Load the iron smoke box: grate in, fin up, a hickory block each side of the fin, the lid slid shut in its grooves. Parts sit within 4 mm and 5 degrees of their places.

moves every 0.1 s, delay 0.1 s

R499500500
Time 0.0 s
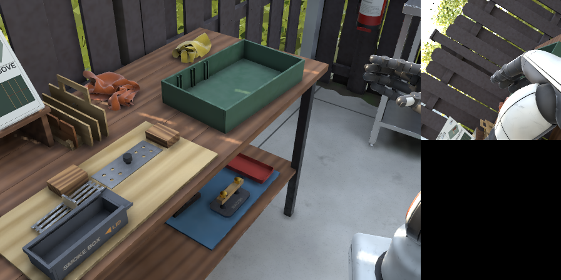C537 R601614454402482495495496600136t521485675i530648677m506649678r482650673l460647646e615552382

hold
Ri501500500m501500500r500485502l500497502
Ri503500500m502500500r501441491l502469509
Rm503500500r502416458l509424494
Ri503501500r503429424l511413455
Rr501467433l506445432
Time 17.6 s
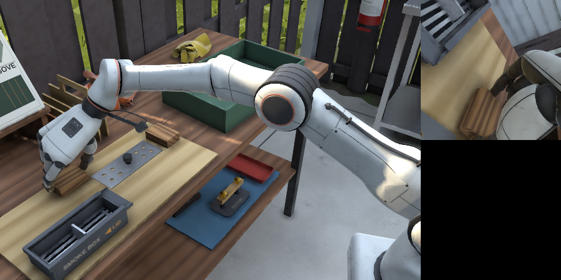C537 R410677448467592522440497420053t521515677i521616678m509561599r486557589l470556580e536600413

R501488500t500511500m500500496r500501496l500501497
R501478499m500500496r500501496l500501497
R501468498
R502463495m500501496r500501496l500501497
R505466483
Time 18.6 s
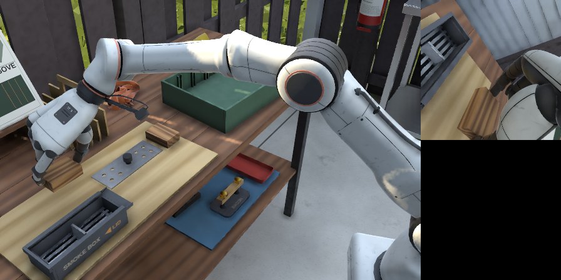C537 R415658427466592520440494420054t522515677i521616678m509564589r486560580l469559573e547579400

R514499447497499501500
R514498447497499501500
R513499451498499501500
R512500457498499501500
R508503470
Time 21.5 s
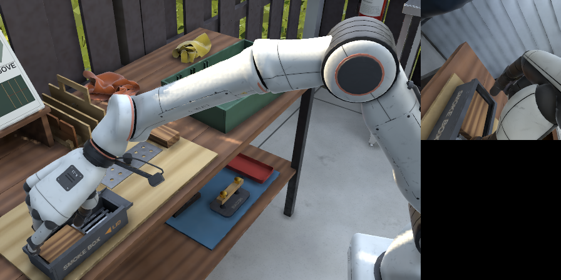C537 R422666391462591515441489420057t522513677i521618678m509564589r486560580l469560573e554569387

Rt500495500m500499508r500498508l501497507
Rm500500509l502496506
R502497500t500499500i500502500m500499508r500500505l501498506
R502489503500501500500t500495500i500505500m500499507r500500503l501498504
R504482508500504500500i500505500r500500503l500500503
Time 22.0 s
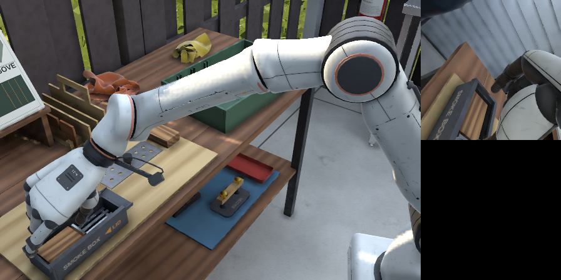C537 R423666392462591515441489420067t522506677i521626678m509562602r486557589l470556581e555568387

R511485524500511499500m500500502r500500503l500500502
R518494541500518499500r500500503l500500502
R520498551500522499500r500500503
R521499553500523498500
R522499553500523498500
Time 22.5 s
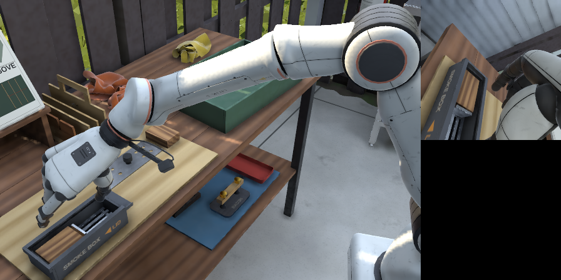C537 R430661411469592524421489440073t521502677i521631678m509562605r486557593l469555585e564563388

R522499553501523498500
R521499554501524498500
R520499553502523498500
R520499551502522498500
R519499547501521498500
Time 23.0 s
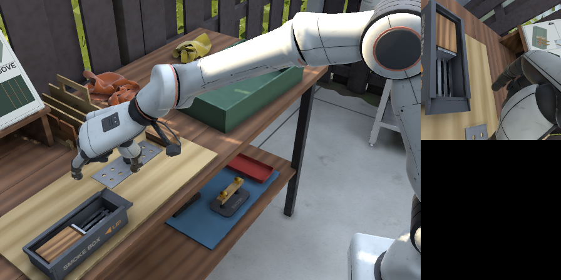C537 R442661440485593533403492479073t521502677i521631678m509562605r486557594l469555585e569561391

R518499547501521498500
R518499547502520498500
R518499549502521498500
R520499552502522498500
R520498554502523498500
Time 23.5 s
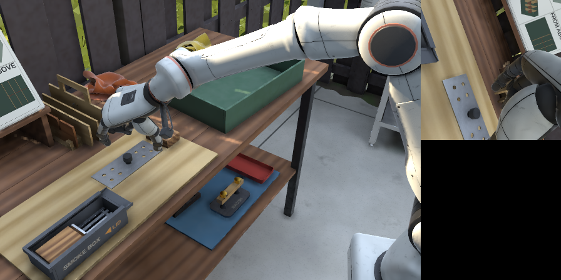C537 R453661466502594535402495518073t521502677i521631678m509562605r486557594l469555585e568562395

R521499556502523497500
R519501553502522497500
R517505546502520498500
R513509535502515498500
R508515518502508499500
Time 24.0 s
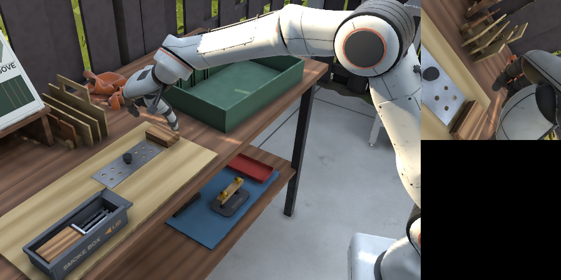C537 R463663491517594531415498553073t521502677i521631678m509562605r486557594l469555585e563567403

R504515507
hold
hold
R500499499501500499500
hold
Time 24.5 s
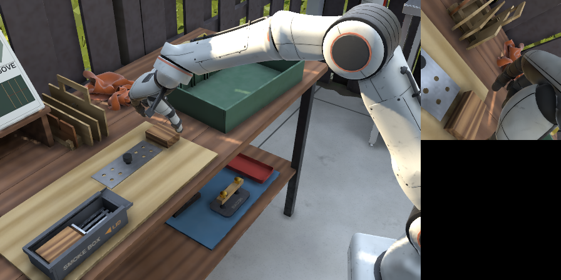C537 R465668497520593531419498559073t521502677i521631678m509562605r486557594l469555585e561570405

hold
R502506499t500504500i500496500
R502513499m500500499r500500499l501501499
R502517500t500502500i500498500m500500501r500501500l501500500
R501515500501500501500t500502500i500498500m500499500r500501500
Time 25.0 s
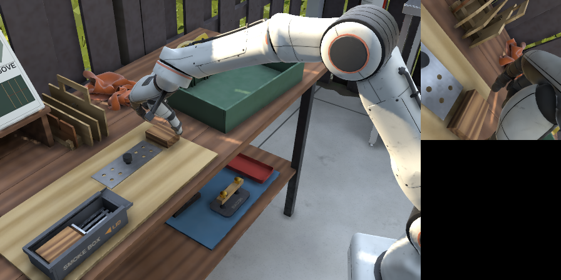C537 R466672496521593531419499559068t522505677i521627678m509562605r486557593l470555584e559571406

R501512499i500499500m500500501r500500501
R501510499
hold
hold
R500498499
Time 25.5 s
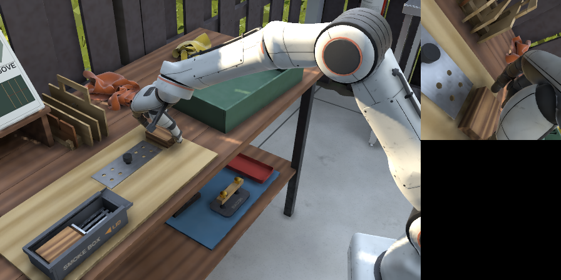C537 R466677497521593531419498559067t522506677i521626678m509562606r486557594l470555585e558572407

hold
hold
hold
R502499500t500505500i500495500
R502498501
Rt500505500i500495500
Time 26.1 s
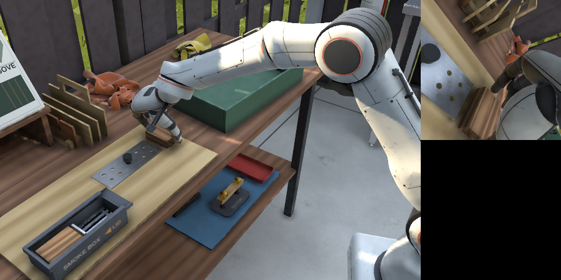C537 R466677497521593532419498559063t522508677i521624678m509562606r486557594l470555585e559572407

R501498500499500500500t500504500i500495500
R501499499t500504500i500495500
Rt500504500i500495500
Rt500504500i500495500
Rt500502500i500498500m500500499r500500499
Rt500505500i500494500m500500497r500500497l500501498
Rt500509500i501491500m500499495r500500496l501500496
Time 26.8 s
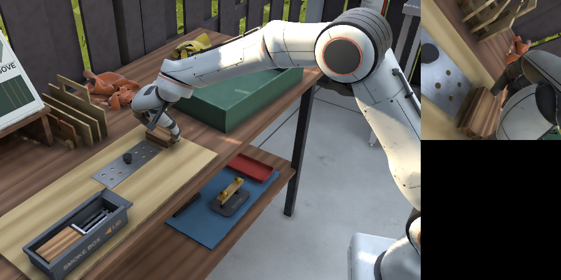C537 R466677497521593531419499559054t522514677i521617678m509562605r486557593l470555584e559572407

Rt500510500i501490500r500500496l501501496
Rt500511499i501489499m500500495r500500496l501501496
Rm500500495r500500496l501501496
R501496499r500500496
R501487499t501510500m500500496r500501496l500501497
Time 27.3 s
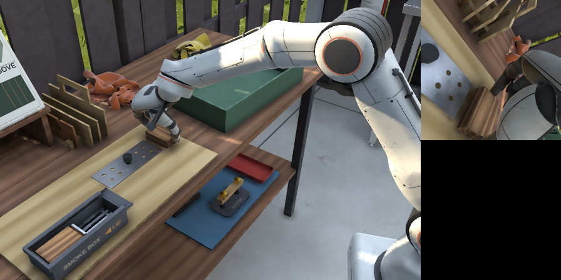C537 R466677497521593531419499559053t521515676i521616678m509562597r486557587l471557579e559572407

R500476499m500500496r500501496l500500497
R499465498500498500500m500500496r499501496l500501497
R498460493500496500500m500500496r499501496l500501497
R494466477500489500500
R490478461500481500500m500502497r500502498l500501498
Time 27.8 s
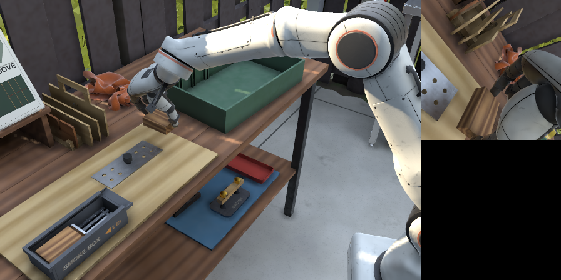C537 R464660492518593533414498552053t522515677i521616678m509562591r486558581l469558574e564566402

R488490452500476500500
R486497449500474500500
R487500451499475500500r499502499
R488500455499477500500
R488500456498477500500
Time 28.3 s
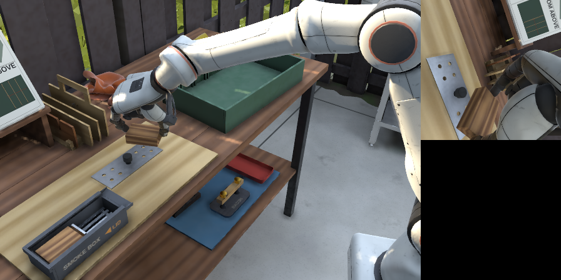C537 R456658467502592539400499508054t522515677i521616678m509564589r486561580l469559572e571561394

R488500456498477500500
R488500456498477500500
R487500452498475500500
R485500447498472500500
R484500446498471500500
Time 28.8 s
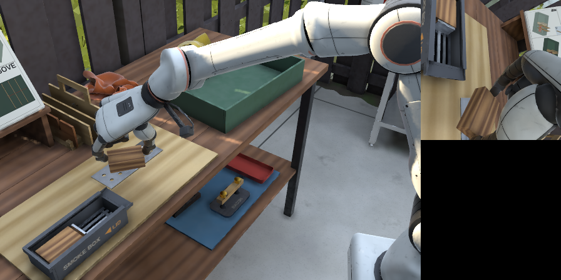C537 R448658444487592537406500467054t522515677i521616678m509564589r485561580l469559572e572560391

R484500446498471500500
R484501447498472500500
R485500452498474500500
R489503463498479500500
R494506477498487500500
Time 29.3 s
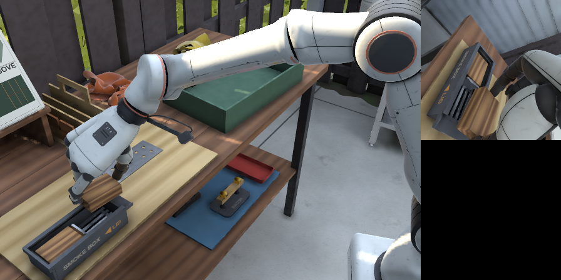C537 R437658414470592525436500423054t522515677i521616678m509564589r485561580l469559572e565563390

R498506489498494499500
R500503496
hold
hold
R501506500
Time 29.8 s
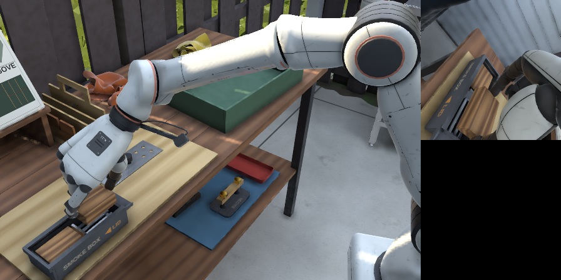C537 R437660411469593522441500420054t522515677i521616678m509564589r485561580l469559572e563564391

R501512500
R501515500
R501514499
R501512499
R501508500
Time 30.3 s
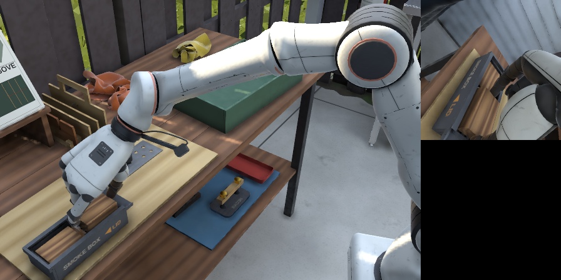C537 R436667411469593522441499420054t522515677i521616678m509564589r485561580l469559572e561565391

hold
R502500500
hold
hold
R500499500500500500500t501508500i501492500
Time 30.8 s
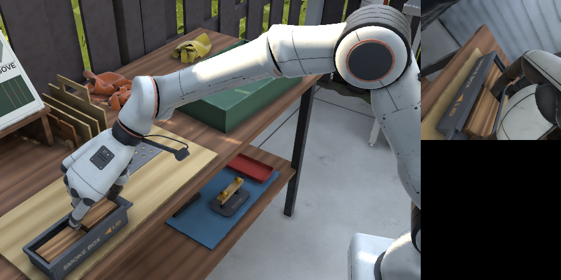C537 R437669411469593522441500420054t521515677i521616678m509564589r485561580l469559572e560566392

R500498500t500503500i500497500
R501497500t500499500i500501500
R501496501t500499500i500501500
Rt500498500i500502500
R501498500t500498500i500502500
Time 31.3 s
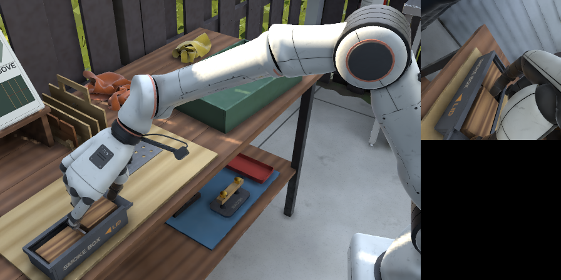C537 R436668411469593522441500420056t521513677i521617678m509564589r485561580l469559572e560566391

Rt500493500i500508500m500499507r500497504l500500504
Rt500494500i500508500m500497510r500497509l500498504
Rt500496500m500499512r500498506l501497509
R501497500t500504500i500495500m500500510r500499510l502497509
R501489502t500510500i500488500
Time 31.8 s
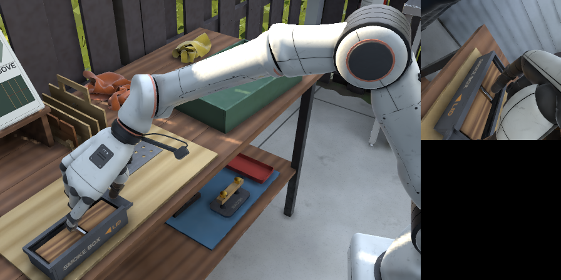C537 R436668411470593522441500420065t521507677i521626678m509561601r486558587l469556579e560566391

R502481506t500511500i500487500
R505483523t500510500i500488500l500500501
R507490542499500500500t500510500i500489500
R508497554t500509500i500495500
R508499558499500501500t500508500i500496500
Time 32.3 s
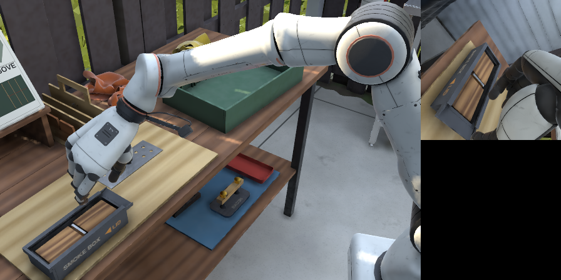C537 R439662427469593522441499419039t521524677i521606678m509562605r486557593l470555585e561567397

R508500558499499501500t500501500i500496500m500500499l501500499
R509499558499500501500t500500499i500498500m500500501l501500500
R509500558499500500500t500502500i500499500m500500501
R508500555499500500500t500507499i500496499m500500499r500500498l500501499
R507506548t500501500i500499500m500501500r500500501l500501500
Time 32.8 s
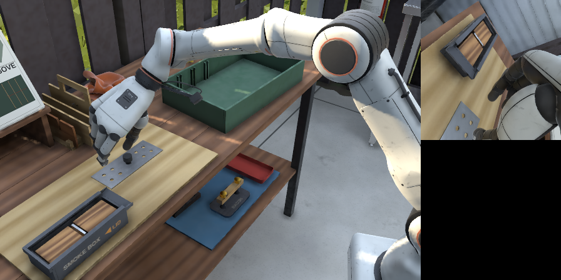C537 R443662455467593519442496419034t521528677i522604678m509562606r486557593l470555585e558574409

R506511537500500501500t500499500i500501500m500500501r500500501
R504516521t500498500m500500501l500500501
R502516508
R501510501
R501502499
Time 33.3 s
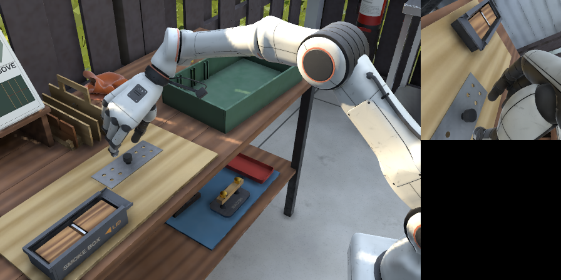C537 R445669469467593518442495419033t521529676i522604678m509562606r486557594l469556585e555583420

hold
hold
hold
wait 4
R501505498t500504500i500496500
R501511498501500500500
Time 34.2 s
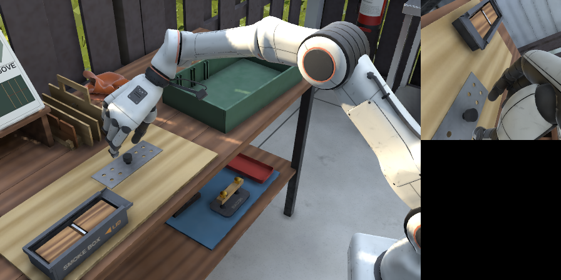C537 R445669469467592518442495419033t521529676i522604678m509562606r486557594l469556585e555582419

R501516499t500504500i500496500
R501515499t500503500i500496500
R501513499t500501500i500498500r500500499
R501509499t500505499i500495499m500500497r500500497l501500497
Rt499498500i499500500m499500500r501500500l501500500
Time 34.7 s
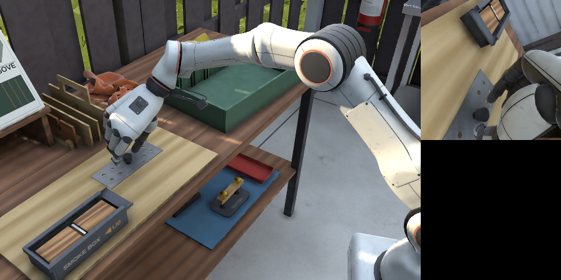C537 R445677469467592519442496419025t522534676i522599678m509562605r486557594l469556585e554584420

Rt500502500i500497500m500500499r500500499l501500500
Rt500499501i499501501m500500502r500500502
Rt500501500i500498500m500500501r499500500
Rr500500501
Rt500504500i500494500
hold
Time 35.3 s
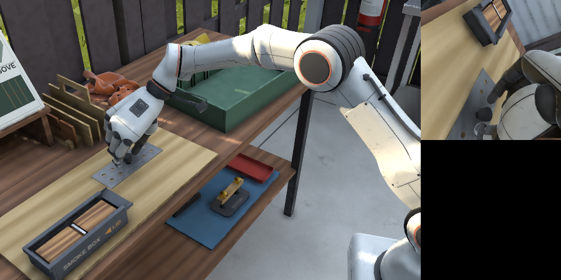C537 R445678468467592519442496419022t521535676i522597678m509561605r486557594l470556584e554584420

hold
Rt500503501i500494500
Rt500503500i500494500
Rt500504500i500494500
Rt499505500i500494500
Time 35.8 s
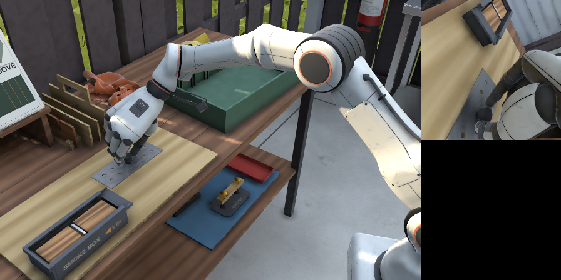C537 R445678468467592519442496419013t522541677i522588679m509561605r486557594l470556584e554584420

Rt500505500i501494500
Rt500501499i500497499
Rt501506498i501493497m500500499r500500499l500500499
Rt501512496i502488495m500500495r500500496l500500496
Rt501516496i502485495l501500496
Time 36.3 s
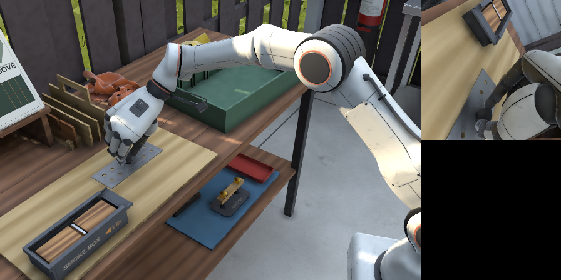C537 R445678468467592519442496419010t521542677i522585678m509562605r486557594l470556584e554584420

Rm500500495r500500496l501501496
R501496500m500500496r500500496l501501496
R501488500m500500496r500500496
R501478499m500500496r500501496l500501497
R501467499m500500496r500501496l500501497
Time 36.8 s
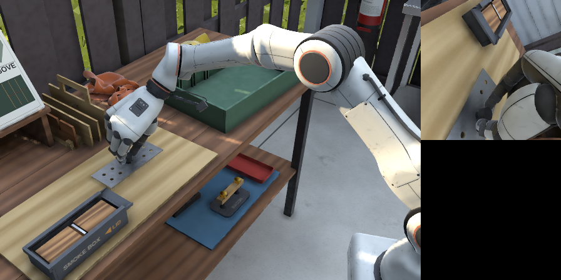C537 R445677469467592519442496419009t522543676i522584678m509562598r486557587l470557578e554584420

R503462496m500500496r500501496l500501497
R509464486m500500496r499501496l500501497
R518473474m500500496
R525485464501500499500
R529494458m500501497r500502498l500501499
